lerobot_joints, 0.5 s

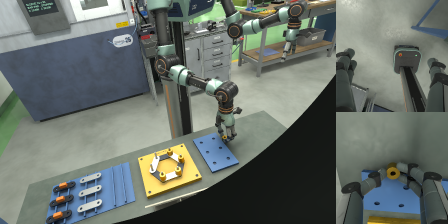R joints 3 12 81 12 -85 20, 433 -322 32, 0 0 -100, 93 -37 0, 16, tips 0 -17 145, 12 16 146, -12 16 146. L joints 18 4 97 5 -115 91, 498 261 210, 0 0 -100, 0 -100 0, 126, tips 0 75 145, 12 -74 147, -12 -74 147. Torso joints 945. Base. Camera 738 -942 680, -59 56 -58, 75 65 -14
{"right_j1.pos": 3.4, "right_j2.pos": 12.2, "right_j3.pos": 81.4, "right_j4.pos": 12.1, "right_j5.pos": -85.0, "right_j6.pos": 20.1, "right_grip.pos": 13, "right_thumb_x.pos": 0.0, "right_thumb_y.pos": -16.8, "right_thumb_z.pos": 144.6, "right_index_x.pos": 11.5, "right_index_y.pos": 16.1, "right_index_z.pos": 145.9, "right_middle_x.pos": -11.5, "right_middle_y.pos": 16.3, "right_middle_z.pos": 146.1, "left_j1.pos": 17.8, "left_j2.pos": 4.3, "left_j3.pos": 97.2, "left_j4.pos": 4.6, "left_j5.pos": -115.0, "left_j6.pos": 90.6, "left_grip.pos": 100, "left_thumb_x.pos": 0.0, "left_thumb_y.pos": 75.1, "left_thumb_z.pos": 145.4, "left_index_x.pos": 11.5, "left_index_y.pos": -74.1, "left_index_z.pos": 146.5, "left_middle_x.pos": -11.5, "left_middle_y.pos": -74.1, "left_middle_z.pos": 146.5, "t1.pos": 945.0, "forward.pos": 0.0, "left.pos": 0.0, "turn_left.pos": 0.0}

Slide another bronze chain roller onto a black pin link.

{"right_j1.pos": -2.9, "right_j2.pos": 25.9, "right_j3.pos": 91.1, "right_j4.pos": 25.7, "right_j5.pos": -88.0, "right_j6.pos": 25.9, "right_grip.pos": 1, "right_thumb_x.pos": 0.0, "right_thumb_y.pos": -7.8, "right_thumb_z.pos": 141.7, "right_index_x.pos": 11.5, "right_index_y.pos": 9.3, "right_index_z.pos": 144.0, "right_middle_x.pos": -11.5, "right_middle_y.pos": 9.3, "right_middle_z.pos": 144.2, "left_j1.pos": 17.8, "left_j2.pos": 4.3, "left_j3.pos": 97.3, "left_j4.pos": 4.5, "left_j5.pos": -115.0, "left_j6.pos": 90.6, "left_grip.pos": 100, "left_thumb_x.pos": 0.0, "left_thumb_y.pos": 75.2, "left_thumb_z.pos": 145.4, "left_index_x.pos": 11.5, "left_index_y.pos": -74.1, "left_index_z.pos": 146.5, "left_middle_x.pos": -11.5, "left_middle_y.pos": -74.1, "left_middle_z.pos": 146.5, "t1.pos": 945.0, "forward.pos": 0.0, "left.pos": -0.1, "turn_left.pos": 0.0}
